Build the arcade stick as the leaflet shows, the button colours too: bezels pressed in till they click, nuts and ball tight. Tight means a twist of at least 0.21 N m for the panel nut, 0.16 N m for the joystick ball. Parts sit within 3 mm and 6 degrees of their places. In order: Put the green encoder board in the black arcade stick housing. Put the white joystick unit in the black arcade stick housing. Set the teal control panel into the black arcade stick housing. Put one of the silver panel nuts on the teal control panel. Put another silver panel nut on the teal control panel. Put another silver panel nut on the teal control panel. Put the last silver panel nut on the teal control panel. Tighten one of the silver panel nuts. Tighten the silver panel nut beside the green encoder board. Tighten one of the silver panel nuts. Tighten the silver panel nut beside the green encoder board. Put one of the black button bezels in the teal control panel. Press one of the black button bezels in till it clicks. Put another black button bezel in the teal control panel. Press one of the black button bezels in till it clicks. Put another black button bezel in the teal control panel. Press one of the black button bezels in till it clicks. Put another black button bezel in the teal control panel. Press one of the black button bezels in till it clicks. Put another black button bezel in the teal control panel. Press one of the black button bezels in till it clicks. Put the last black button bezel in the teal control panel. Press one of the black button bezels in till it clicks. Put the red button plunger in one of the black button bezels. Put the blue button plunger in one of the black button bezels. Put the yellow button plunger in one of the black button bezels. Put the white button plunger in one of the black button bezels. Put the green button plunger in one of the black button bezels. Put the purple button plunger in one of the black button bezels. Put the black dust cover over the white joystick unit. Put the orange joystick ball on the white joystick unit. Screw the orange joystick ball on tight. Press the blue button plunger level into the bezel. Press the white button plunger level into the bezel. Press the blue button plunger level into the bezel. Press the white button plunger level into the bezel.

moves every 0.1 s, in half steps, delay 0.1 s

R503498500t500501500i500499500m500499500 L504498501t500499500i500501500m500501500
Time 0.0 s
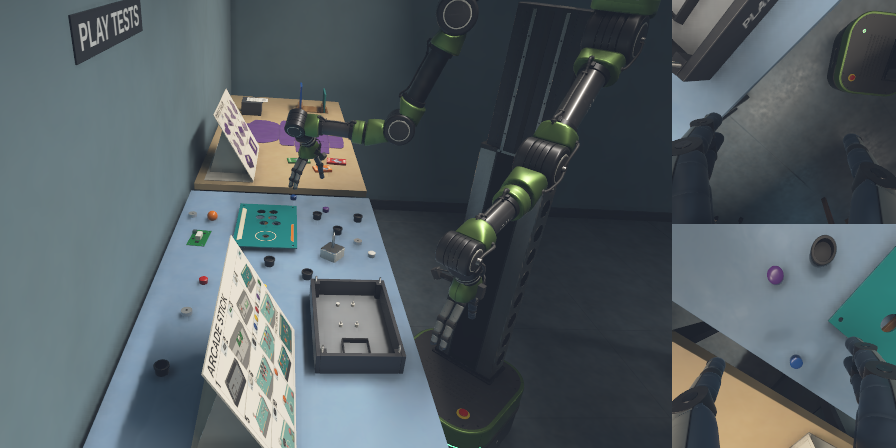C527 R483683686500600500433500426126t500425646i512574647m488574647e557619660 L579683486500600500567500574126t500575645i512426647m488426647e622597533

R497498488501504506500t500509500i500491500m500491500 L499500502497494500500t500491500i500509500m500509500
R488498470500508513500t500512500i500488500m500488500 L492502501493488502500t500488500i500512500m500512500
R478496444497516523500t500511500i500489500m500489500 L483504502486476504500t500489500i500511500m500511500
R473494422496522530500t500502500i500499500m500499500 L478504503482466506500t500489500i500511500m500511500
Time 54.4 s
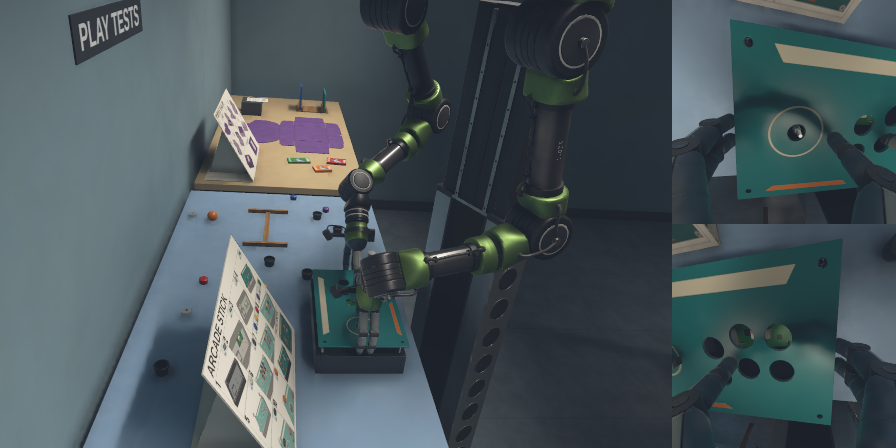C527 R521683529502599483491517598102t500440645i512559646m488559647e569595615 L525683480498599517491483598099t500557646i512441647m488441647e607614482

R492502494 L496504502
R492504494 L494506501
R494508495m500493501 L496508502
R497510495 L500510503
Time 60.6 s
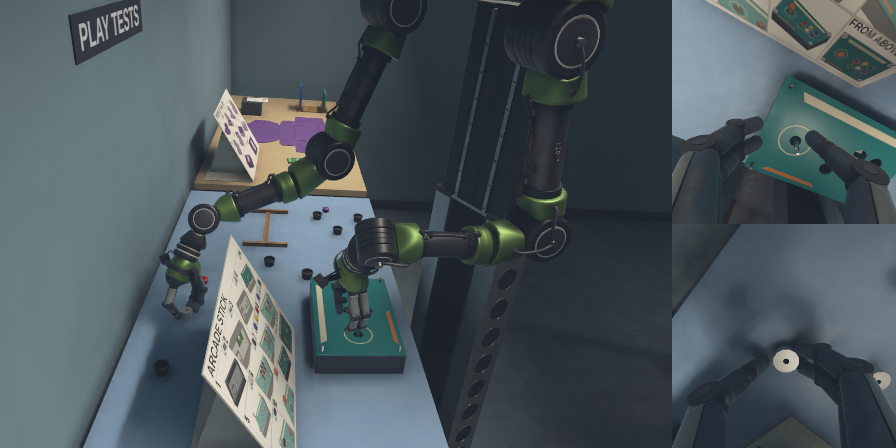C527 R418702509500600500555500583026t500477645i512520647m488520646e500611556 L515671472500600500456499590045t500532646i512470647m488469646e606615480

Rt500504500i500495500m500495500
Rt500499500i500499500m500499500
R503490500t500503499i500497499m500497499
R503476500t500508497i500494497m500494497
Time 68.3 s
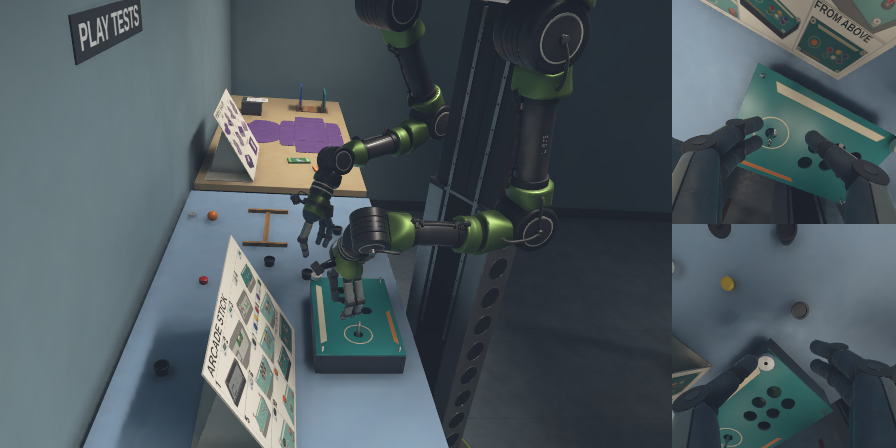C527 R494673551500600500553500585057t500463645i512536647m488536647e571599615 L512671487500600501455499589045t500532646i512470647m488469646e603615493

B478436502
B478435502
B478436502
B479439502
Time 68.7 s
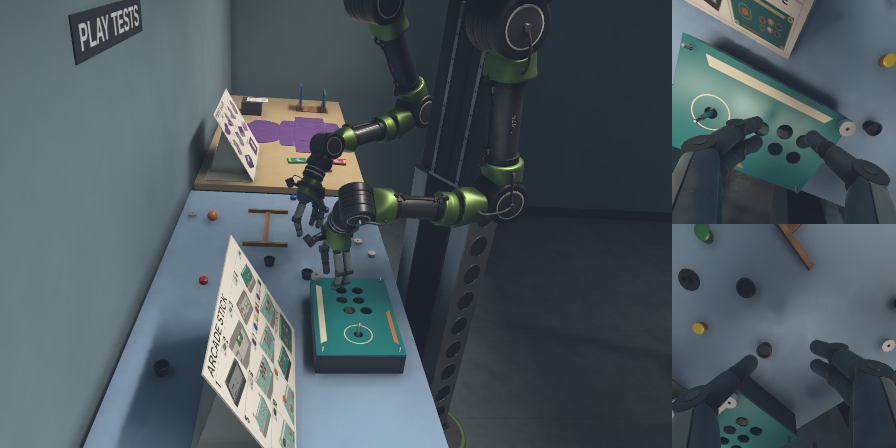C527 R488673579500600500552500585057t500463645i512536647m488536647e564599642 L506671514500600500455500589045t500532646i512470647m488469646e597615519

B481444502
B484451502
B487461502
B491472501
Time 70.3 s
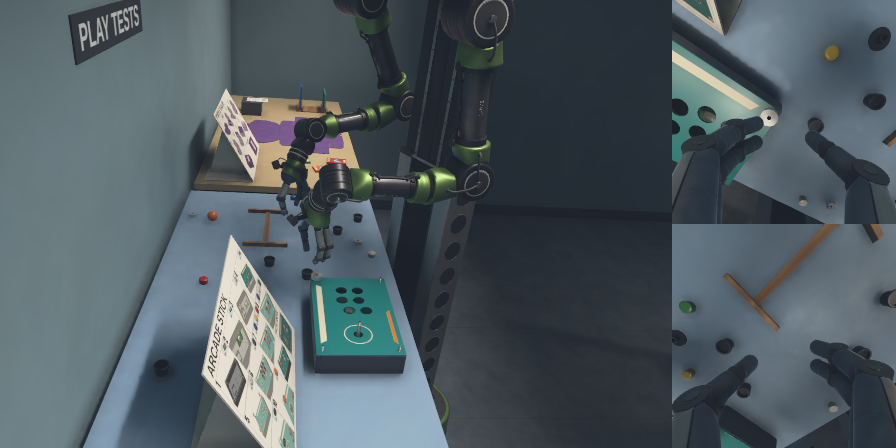C527 R470672603500600500555500583057t500463645i512536647m488536647e552605664 L490675539500600500438500578045t500532646i512470647m488469646e583616549

R363490496500508500500 L377548466500450500500
R363496508500508500500 L375548467499450502500
R366500521500510500500 L375548467499452502500
R368504531502510501500 L377548468499452502500
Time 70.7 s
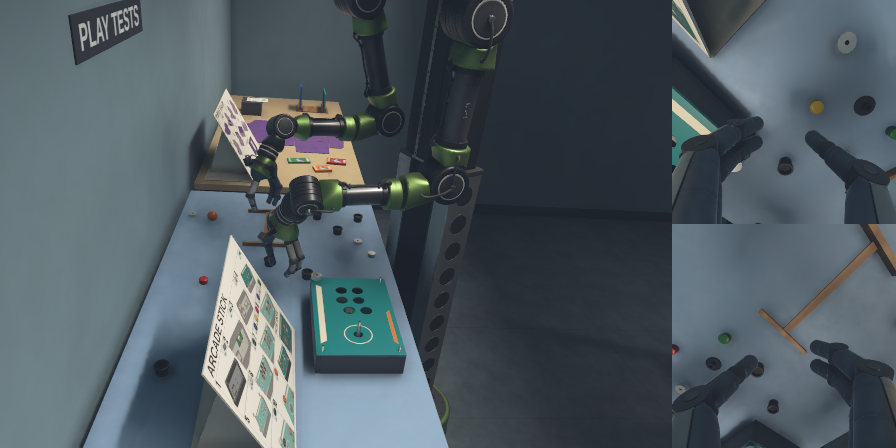C527 R451671603501600500558500581057t500463645i512536647m488536647e542611652 L472682534501600501421500561045t500532646i512470647m488469646e571617545

R370508537502510501500 L378548467499452502500
R374514546502510501500 L380546468499452502500
R376518552499508502500 L387544469499452502500
R380524560499508502500 L405536475499452502500
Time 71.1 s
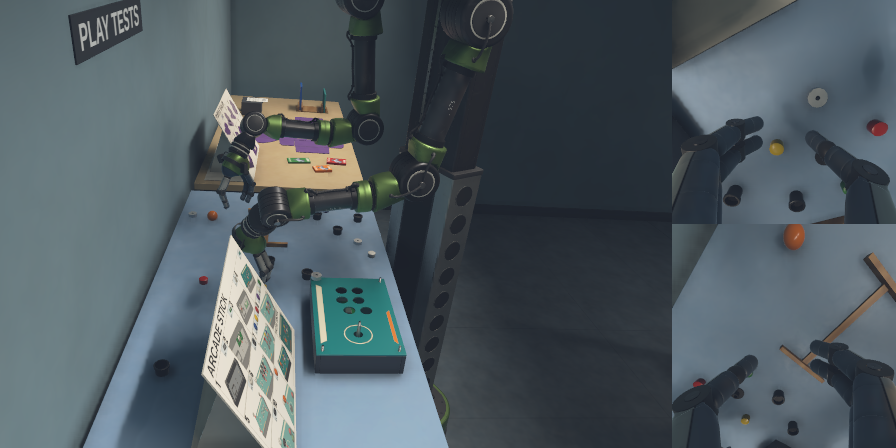C527 R429673609501600500563499578057t500463645i512536647m488536647e526616643 L452691529501600501407501538045t500532646i512470647m488469646e552615541

R385530567499508502500 L430528482498454503500
R393536573502510501500 L459514490498466503500
R400542577502510501500
R410550581502510501500 L497500498
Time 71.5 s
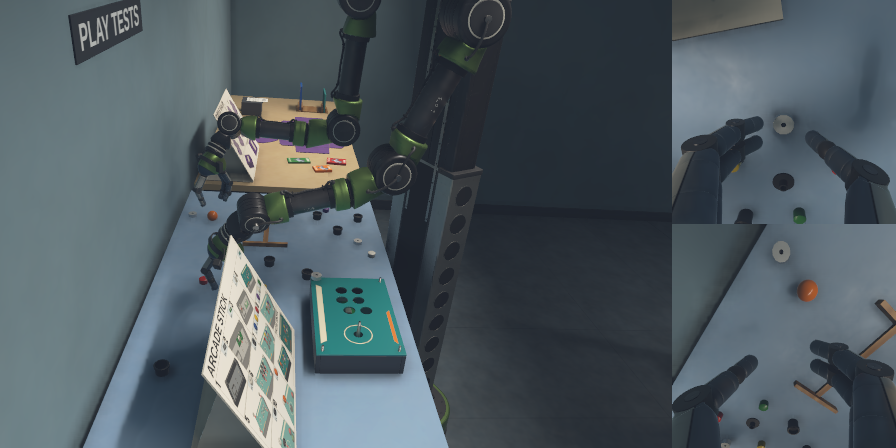C527 R408679621501600499567500574057t500463645i512536647m488536647e506617639 L440695526500600500401500514045t500532646i512470647m488469646e537610539

R417558585502510501500
R429564586502510501500
R441566583500508503500
R458560572500508503500
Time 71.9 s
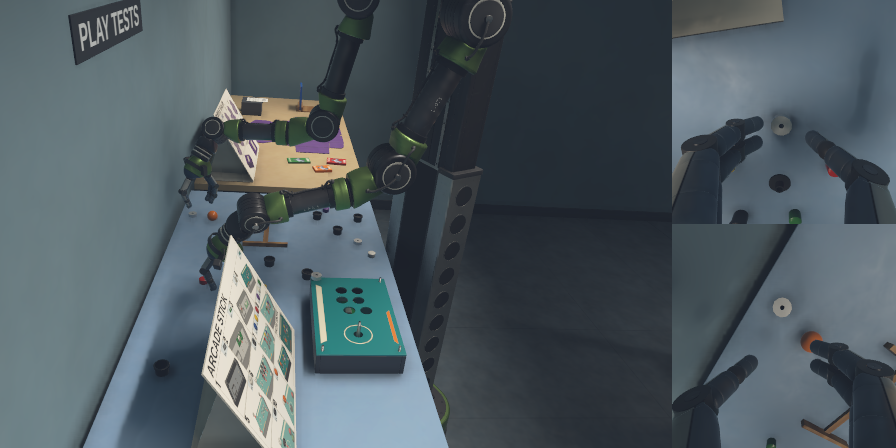C527 R395689635501600499571500570057t500463645i512536647m488536647e492614641 L440695526500600500401500513045t500532646i512470647m488469646e537610539

R475546554500508503500
R488526534502506501500
R498512516
hold
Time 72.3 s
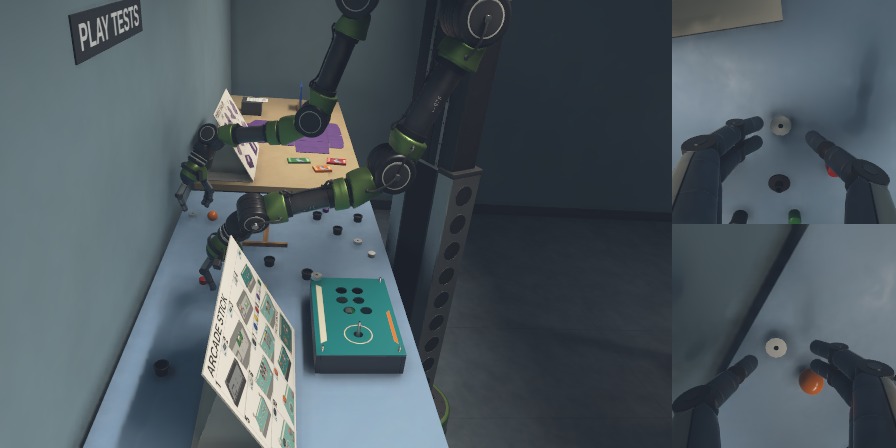C527 R391696642500600499573500568057t500463645i512536647m488536647e486613643 L440695526500600500401500513045t500532646i512470647m488469646e537610539

L503498500
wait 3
R503496500
R504496498
hold
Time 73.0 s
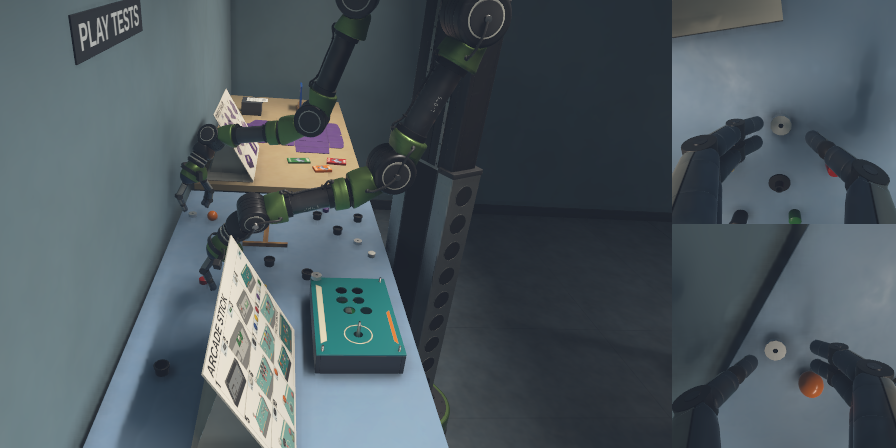C527 R391696642500600500573500568057t500463645i512536647m488536647e486613643 L440695526500600500401500513045t500532646i512470647m488469646e537610539

R504496498
hold
hold
hold
L503514500t500496500i500505500m500504500
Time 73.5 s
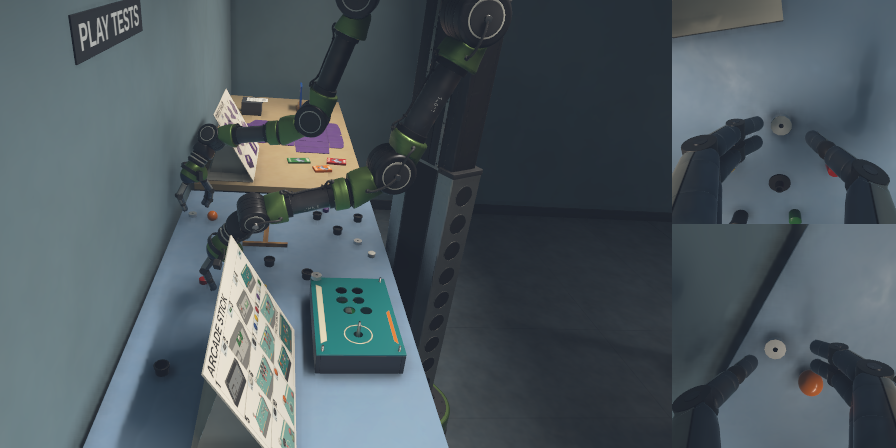C527 R392696642500600500573500568057t500463645i512536647m488536647e486613643 L440695526500600500401500513045t500532646i512470647m488469646e537610539

L506528499t500495500m500505500
L506538499t500495500i500505500
L506534499t500495500i500505500m500505500
L506522499t500495500i500505500m500505500
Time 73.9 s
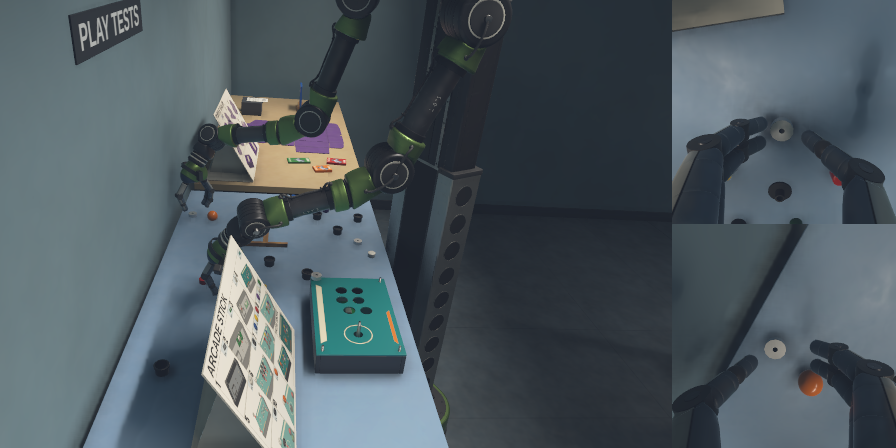C527 R392695642500600500573500568057t500463645i512536647m488536647e486613643 L440700526500600500401500513035t500527645i512475647m488474646e535609539

L503510500t500495500i500505500m500505500
L503502500500500500500t500495500i500505500m500505500
Lt500495500i500505500m500505500
Lt500495500i500505500m500505500
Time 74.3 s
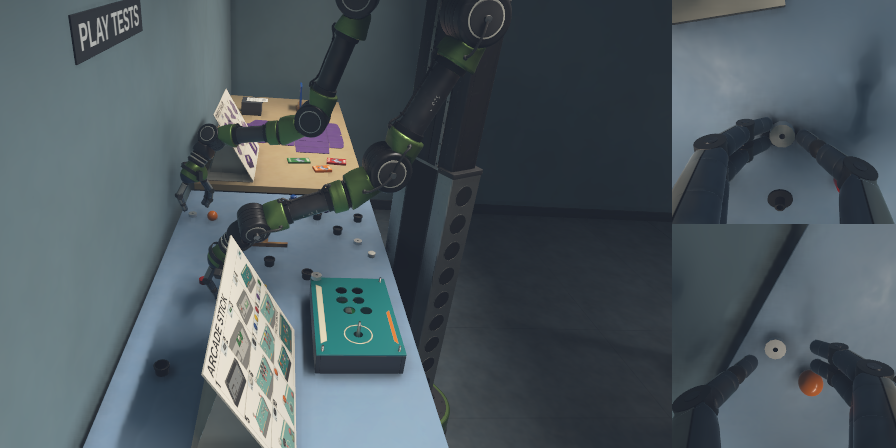C527 R392695642500600500573500568057t500463645i512536647m488536647e486613643 L440702526500600500401500513023t500521645i512480647m488480646e535609539

Lt500495500i500506500m500505500
Lt500501500i500501500m500505500
Lt500496498i500503498m500502499
L503490500t500492497i500506497m500505498
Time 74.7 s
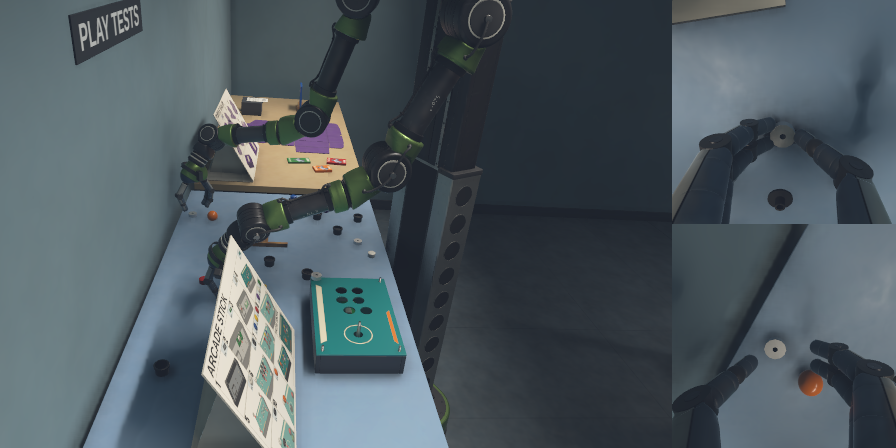C527 R392695642500600500573500568057t500463645i512536647m488536647e486613643 L440702526500600500401500513020t500520646i512483647m488483647e534609539

L503476500t500489496i500507497
L513458506t500492497i500505498
L533442516
L562432519i500506498m500506498
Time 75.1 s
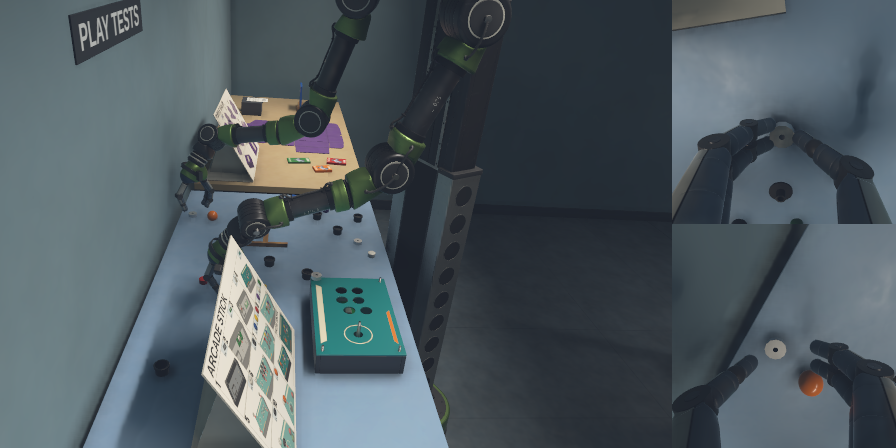C527 R391696642500600500573500568057t500463645i512536647m488536647e486613643 L441697527500600500401500513018t500518645i512483646m488482647e539611540

L588426511i500507498
L607428491t500492498i500508498m500507498
L618436471t500491497m500508497
L621448454i500509497
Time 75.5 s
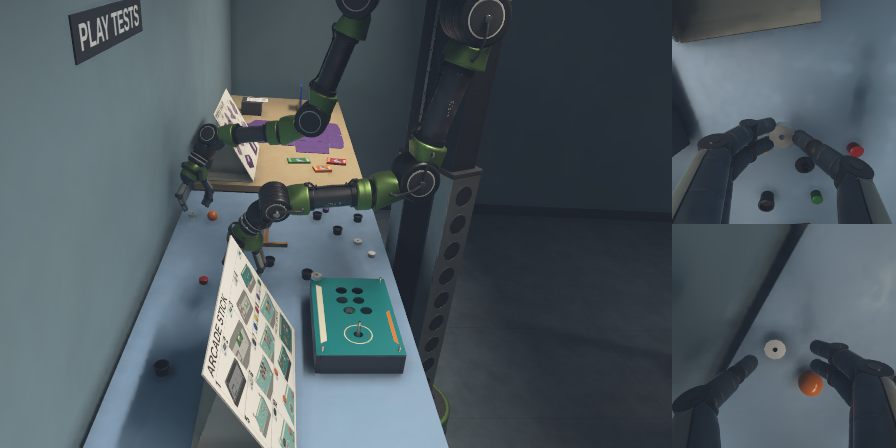C527 R392695642500600500573500568057t500463645i512536647m488536647e486613643 L456685527500600499401500513018t500518645i512483646m488483646e558616543

L620458440
L617464430
L614470422
L610474416
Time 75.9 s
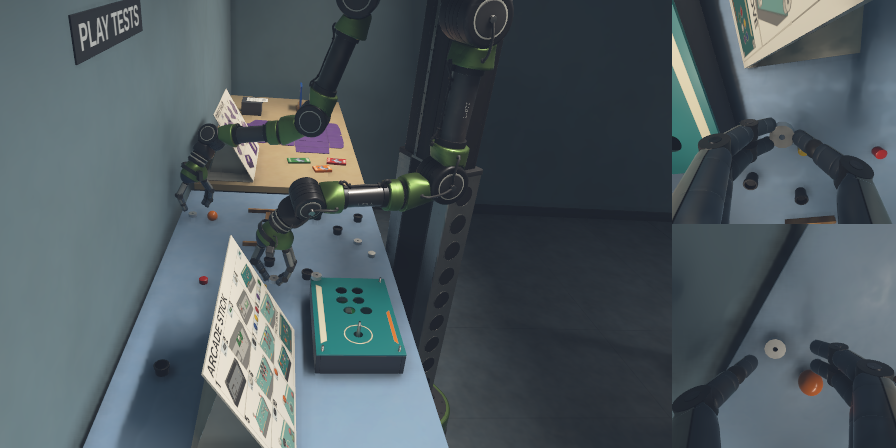C527 R392695642500600500573500568057t500463645i512536647m488536647e486613643 L475679516500600500401500513018t500518645i512483646m488483646e573617546

L606480408
L602482405
L597486398
L590488393
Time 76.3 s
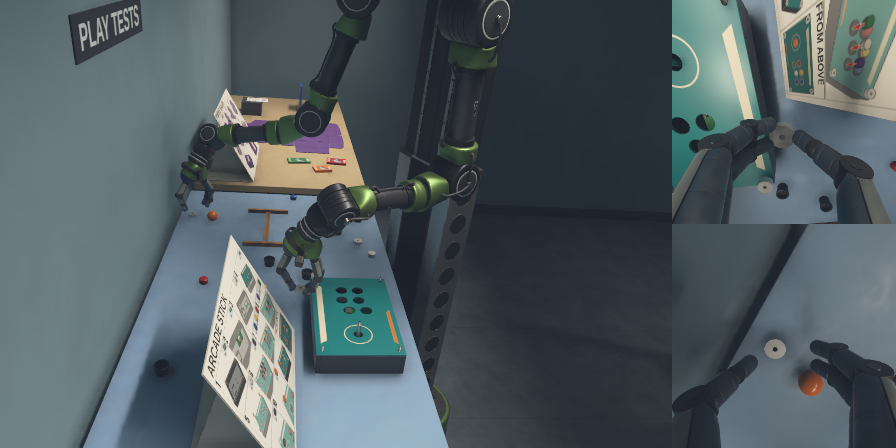C527 R392695642500600500573500568057t500463645i512536647m488536647e486613643 L492676501500600500401500513018t500518645i512483646m488483646e578616551

L584490385
L568492383
L552496383
L529496396
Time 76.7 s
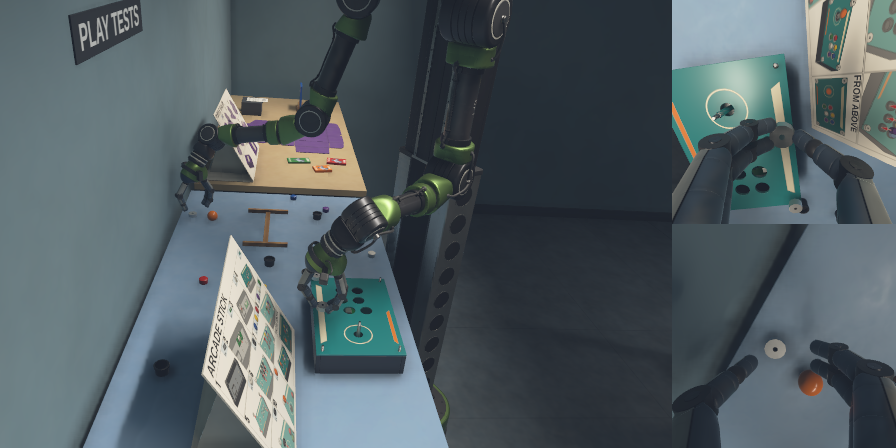C527 R392695642500600500573500568057t500463645i512536647m488536647e486613643 L503674483499600500401499513018t500518645i512483646m488483646e574617549

L512498418
L498498442
L492498463
L490498477500498500500
